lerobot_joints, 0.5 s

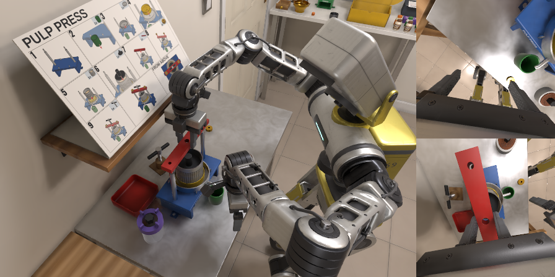R joints 118 8 -106 66 -61 91 -8, 499 -20 250, 2 -1 -100, -89 46 -3, 34. L joints 121 39 -120 121 106 -70 76, 360 141 122, 0 0 -100, 4 -100 0, 107. Torso joints 401. Base. Camera 439 612 894, -1 -71 -71, -100 2 -1
{"right_j1.pos": 118.3, "right_j2.pos": 7.6, "right_j3.pos": -105.7, "right_j4.pos": 66.0, "right_j5.pos": -61.4, "right_j6.pos": 91.5, "right_j7.pos": -7.7, "right_grip.pos": 31, "left_j1.pos": 121.2, "left_j2.pos": 39.3, "left_j3.pos": -120.1, "left_j4.pos": 121.5, "left_j5.pos": 106.4, "left_j6.pos": -70.4, "left_j7.pos": 75.5, "left_grip.pos": 97, "t1.pos": 401.3, "forward.pos": 0.0, "left.pos": 0.0, "turn_left.pos": 0.0}

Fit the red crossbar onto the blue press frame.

{"right_j1.pos": 117.3, "right_j2.pos": 8.0, "right_j3.pos": -106.2, "right_j4.pos": 67.5, "right_j5.pos": -62.1, "right_j6.pos": 90.0, "right_j7.pos": -6.9, "right_grip.pos": 22, "left_j1.pos": 121.2, "left_j2.pos": 39.3, "left_j3.pos": -120.1, "left_j4.pos": 121.5, "left_j5.pos": 106.4, "left_j6.pos": -70.4, "left_j7.pos": 75.5, "left_grip.pos": 97, "t1.pos": 401.4, "forward.pos": -0.2, "left.pos": 0.1, "turn_left.pos": 0.0}
